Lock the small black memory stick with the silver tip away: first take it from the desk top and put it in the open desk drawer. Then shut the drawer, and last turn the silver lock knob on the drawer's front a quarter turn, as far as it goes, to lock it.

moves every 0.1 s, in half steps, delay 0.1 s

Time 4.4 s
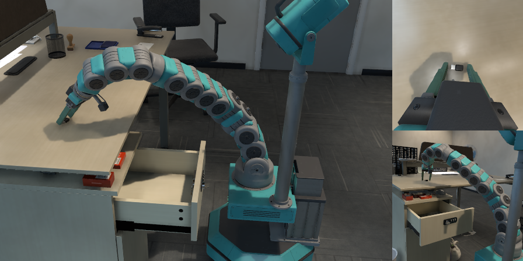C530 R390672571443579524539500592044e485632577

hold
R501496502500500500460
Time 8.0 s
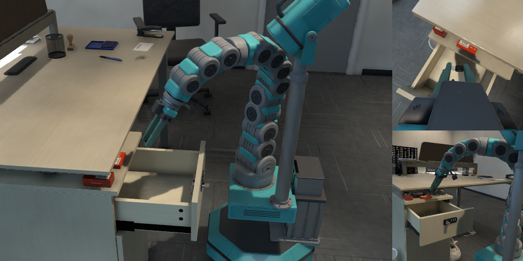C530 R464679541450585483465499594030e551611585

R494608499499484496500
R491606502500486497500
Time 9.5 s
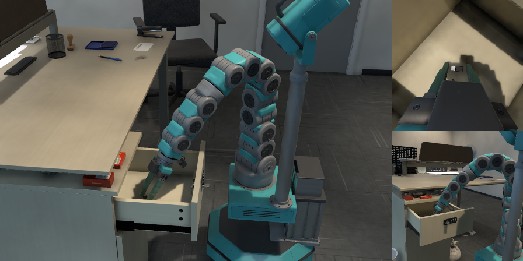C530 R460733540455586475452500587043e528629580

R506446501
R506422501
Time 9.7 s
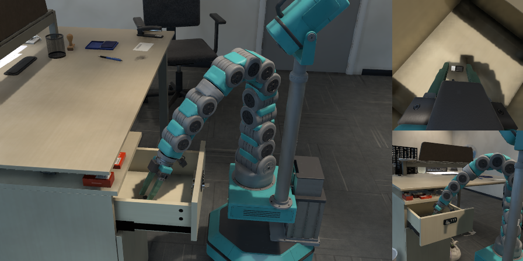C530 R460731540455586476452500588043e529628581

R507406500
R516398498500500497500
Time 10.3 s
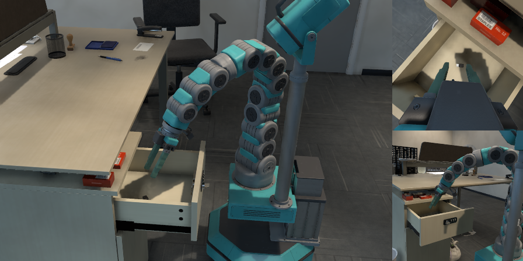C530 R469700538459589478453500588043e546615586

R598474471510504477486
R604484469510504477500e527488480
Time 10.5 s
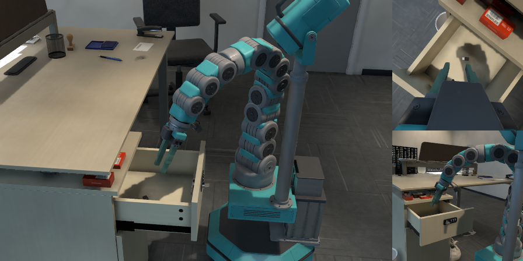C530 R480696535465592482454500589031e551614583

R597490472510504480500e514490489
R560492483506502488500e496492501
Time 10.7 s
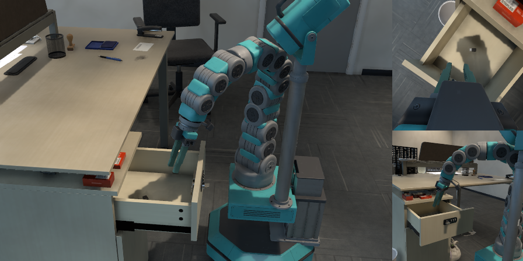C530 R491695531472595486456500590029e554613582

R521498494e478494511
Re469496516
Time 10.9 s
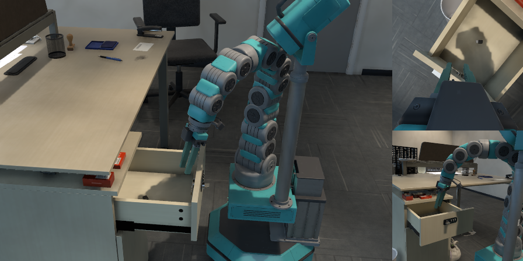C530 R496694530475596488456500590029e552612583

Re469498516
R504500499e475498514
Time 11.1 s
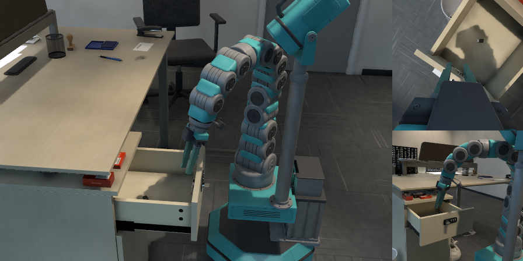C530 R496694530475596488456500590029e549611585

R540498490504500495500e499498498
R580500477506502488500
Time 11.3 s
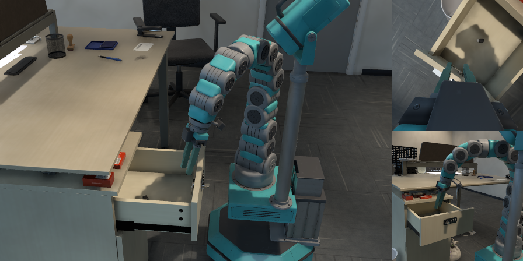C530 R497694529476596488456500590029e548611586

R597510472506502488500
R591524471504502489500e530506470
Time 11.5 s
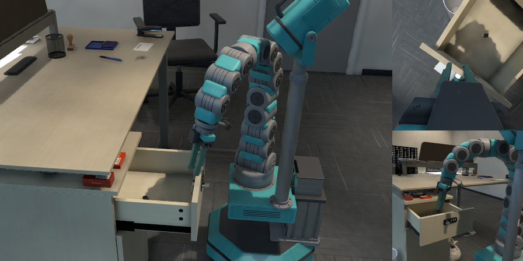C530 R507694526480598491457500590029e553611583

R560552480503502490500e507514472
R523576490502500493500e490524470
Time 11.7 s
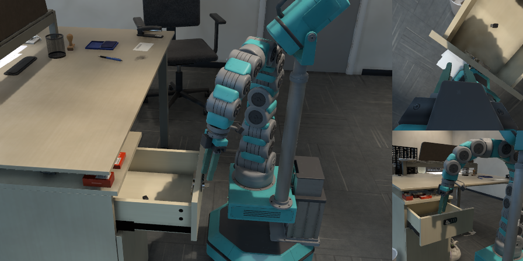C530 R515697524483598492458500591029e554612581

R500570497e485524476
R493548500
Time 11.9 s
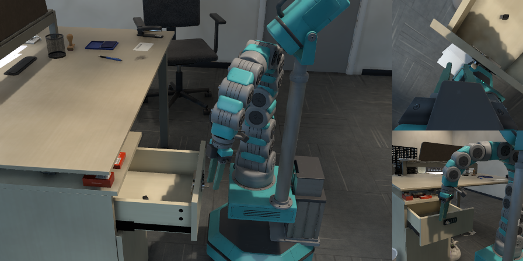C530 R517707522486599494458499591029e553616577

R493526500
R497508502
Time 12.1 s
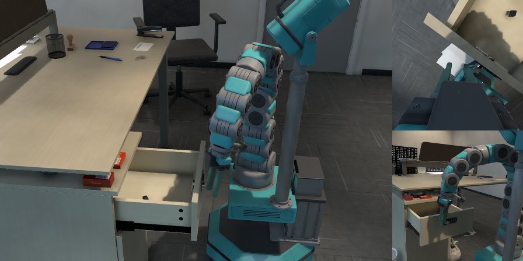C530 R516712522486599494458500591029e551617576

hold
hold
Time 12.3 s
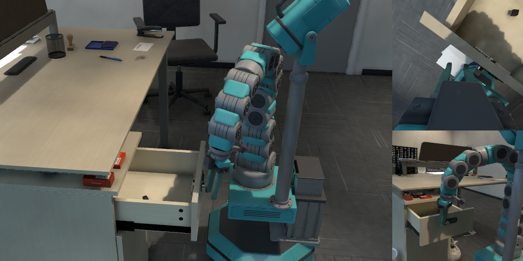C530 R516713522486599494458500591029e551617576

hold
Re491500502
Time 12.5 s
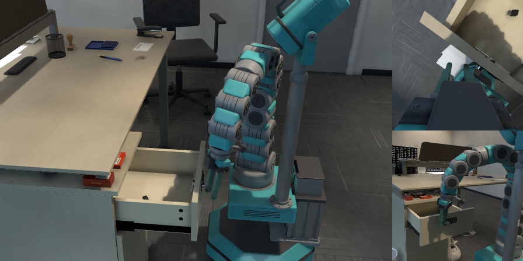C530 R516712522486599493458500591029e551617576

Re481500504
Re479500506
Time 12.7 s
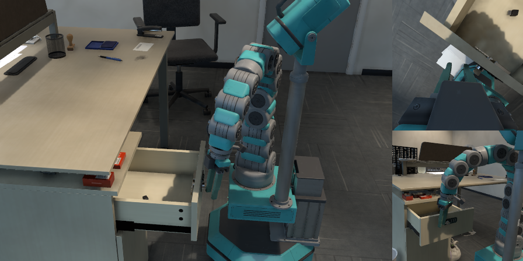C530 R516712522486599493458500591029e551617577

R496498501503500500500e483500498
R487498502510500507500e496502478
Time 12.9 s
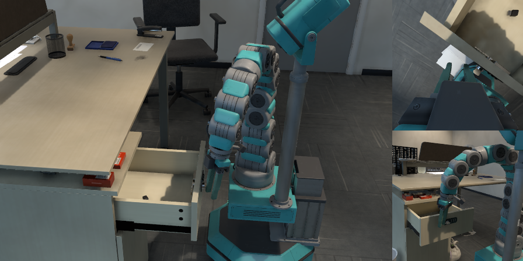C530 R516712522486599494457499590029e548617577

R476500505518498511500e509506456
R466502505525496514500e516512438
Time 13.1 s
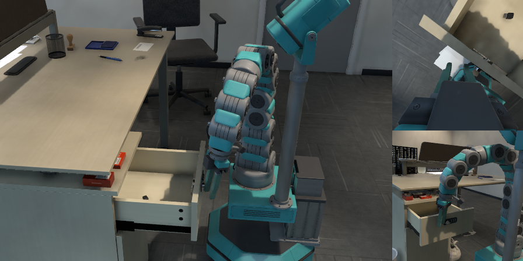C530 R514712522482598499457494590029e548617576

R461502505528496517500e514518429
R451500505530496520500e505520431
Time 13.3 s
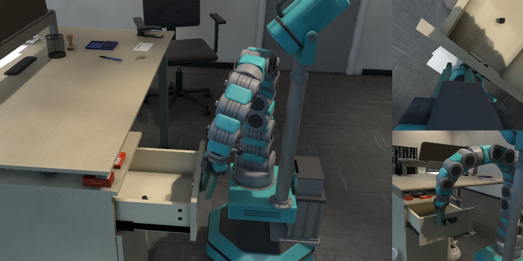C530 R509712523476596511457479588029e550619565

R441500505530496520500e495524431
R432500506529496518500e488528431
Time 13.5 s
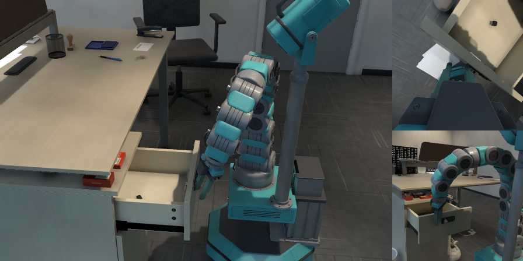C530 R505712524471594520457469585029e550620562

R424498505527496520500e488532434
R423500508529496518500e482536433
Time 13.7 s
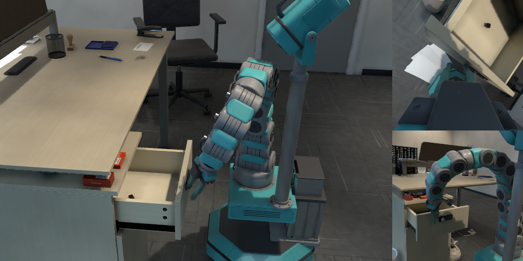C530 R497712524464589529459457580029e548623554

R425500507529496518500e482540436
R425500507527496520500
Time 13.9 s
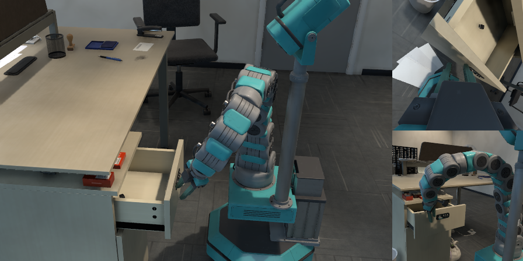C530 R489712525459582538461446574029e546626547

R423498508529496518500
R423498508529494518500
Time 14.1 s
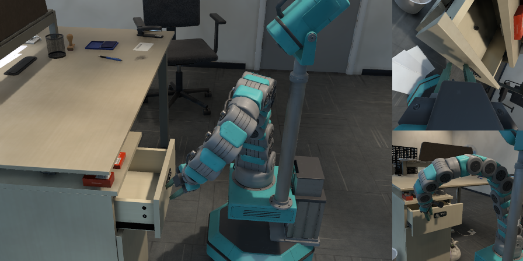C530 R479712526451572549465433565029e543634537

R425500507529494518500
R425498507529496518500
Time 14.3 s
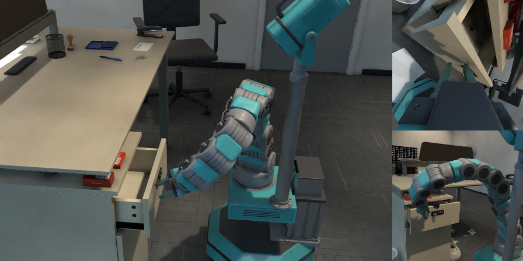C530 R470712527446563555469424556029e541639531

R426498505529496518500
R433498508529496518500
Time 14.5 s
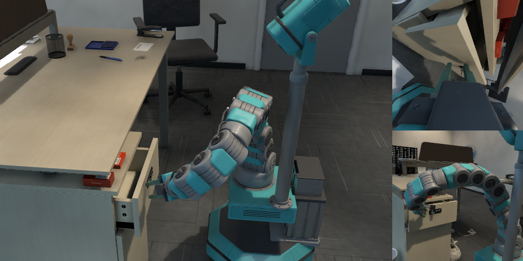C530 R464712527443556560472418550029e539643528

R445500507529496518500
R456500505529496518500
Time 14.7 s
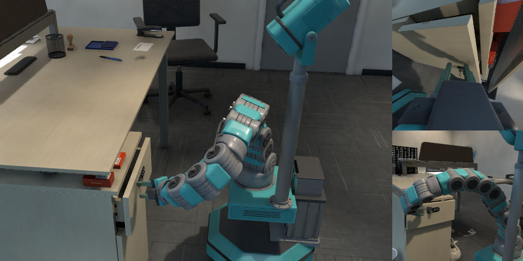C530 R456712528438541566479409537029e535653521

R464500502528494517500
R473500500522494513500
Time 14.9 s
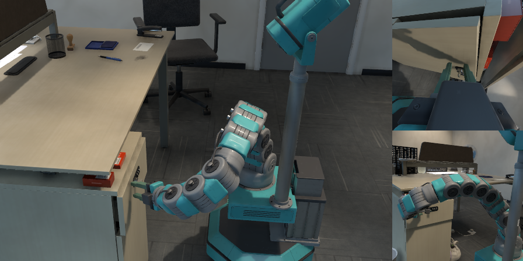C530 R452712528434530569485405526029e534660517

R482498503516496511500
R492496503
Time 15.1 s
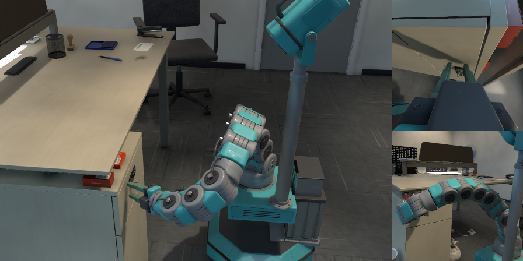C530 R450712528432524570487403521029e534662516

R498498501501500502500
hold
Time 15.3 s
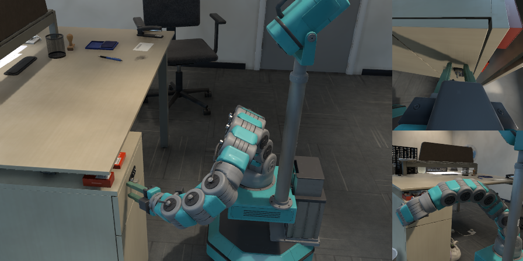C530 R450712528432521570489402519028e534664515

hold
R505500506508498504500
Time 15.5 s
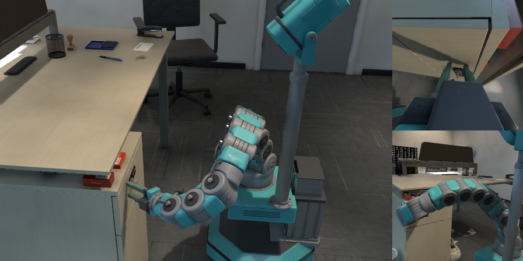C530 R450712528432521570489402519029e534664515

R511500512514498509500
R520502517520498513500
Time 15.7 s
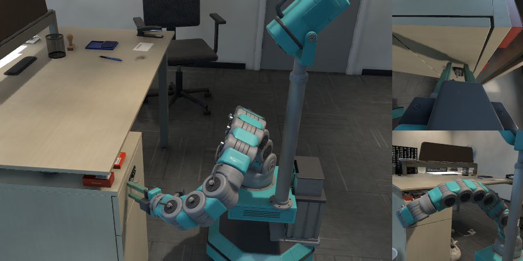C530 R451712529431515571492401514029e536667514

R525502524522498513500
R519500538517498510500
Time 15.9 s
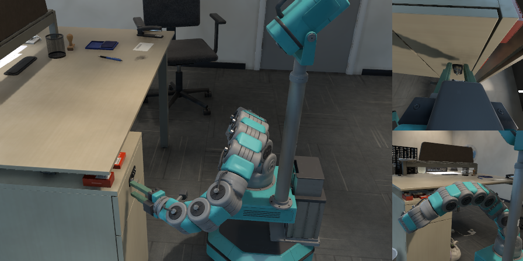C530 R453713531430508571496400507029e537669514

R507498550510500507487
R501500547
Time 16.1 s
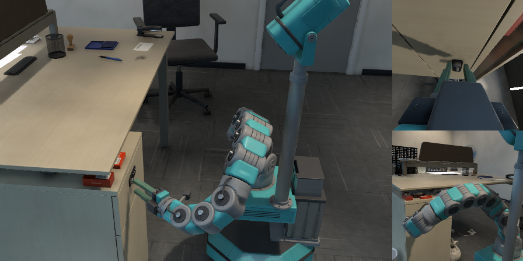C530 R454713536429501570500400501029e541673514

R499500531
R499498518
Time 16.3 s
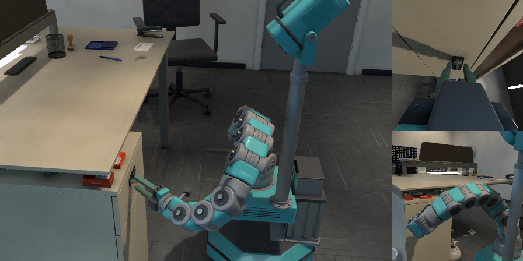C530 R454713540429499570500400500027e542673515

R500498507e492492499
hold
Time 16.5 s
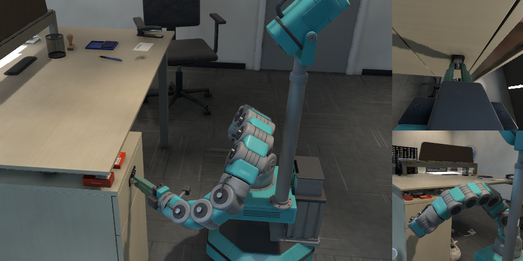C530 R454713542429500571500400500016e541672516

R503498500500500500484
hold
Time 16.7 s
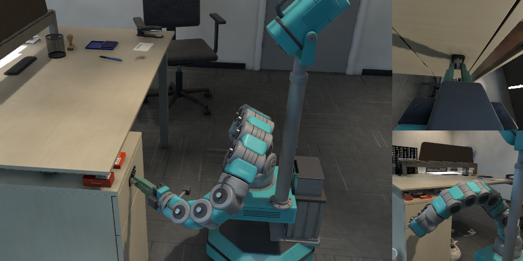C530 R454713542429500571500400500007e541672516

R501498502
hold
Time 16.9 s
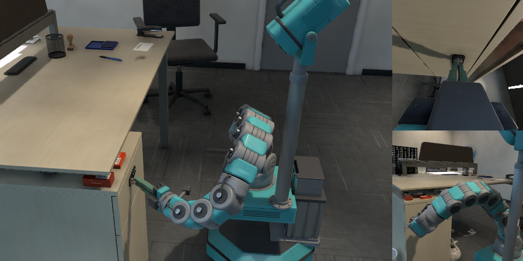C530 R454713542429500570500400500004e541672516

hold
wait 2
Re489494496
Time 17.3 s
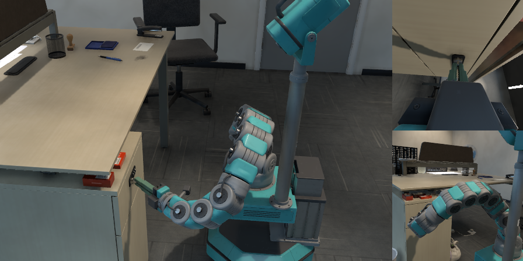C530 R454713542429500570500400500004e541672516

hold
Re485492496
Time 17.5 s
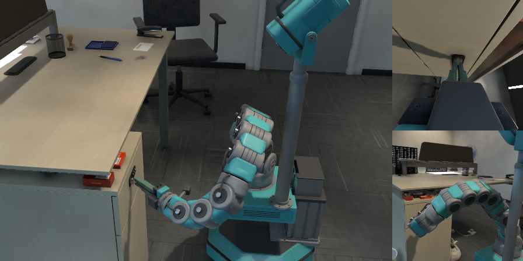C530 R454713542429500570500400500004e540671516

hold
Re483492498
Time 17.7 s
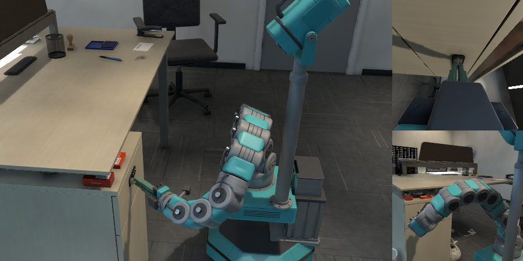C530 R454713542429500570500400500004e539670516

hold
R500498500497500500500
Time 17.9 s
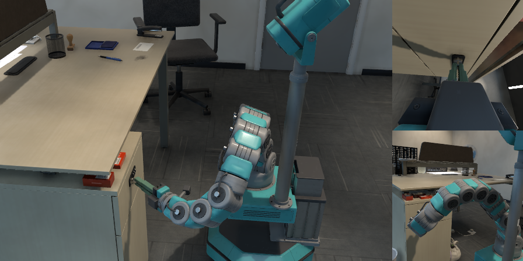C530 R454713542429500570500400500004e538669516

R500498500487500500500e484482509
R498498501477500502500
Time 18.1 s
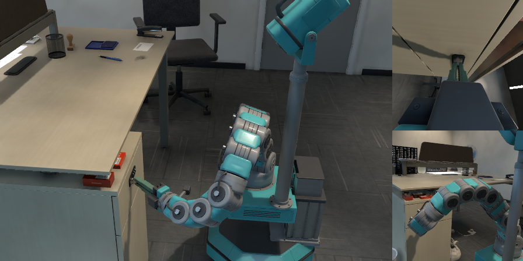C530 R454713542429501570500400502004e537668516

R500498500467500503500
R498498501464500502500
